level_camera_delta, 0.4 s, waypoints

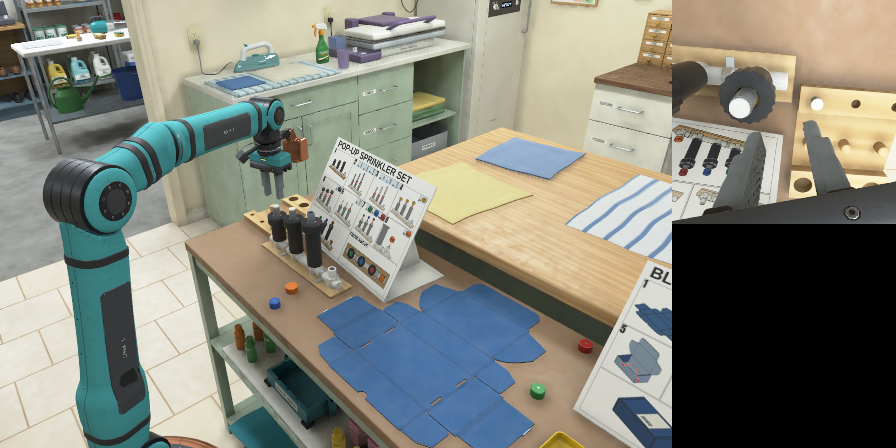R -201 635 1312, 0 100 0, -82 0 57, 33. Base. Camera 793, -2 49 87, 100 4 0

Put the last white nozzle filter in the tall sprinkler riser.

R477581541500478500500 B500500500
